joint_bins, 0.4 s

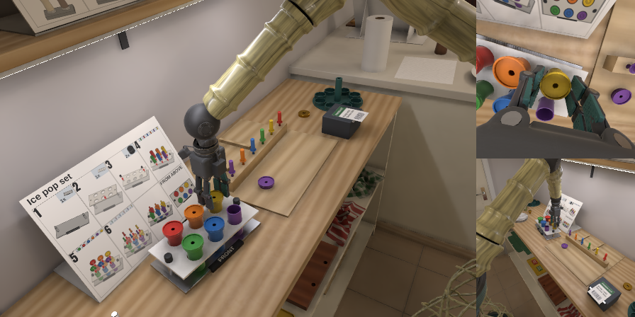R joints 127 -3 25 82 -24 -50 58, 837 22 965, 1 0 -100, -40 -92 0, 51. Torso joints 647. Base. Camera 493 711 1616, 29 -76 -58, -95 -30 -8

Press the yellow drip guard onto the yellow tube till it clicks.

128 128 128 128 128 128 128 150 128 128 128 128
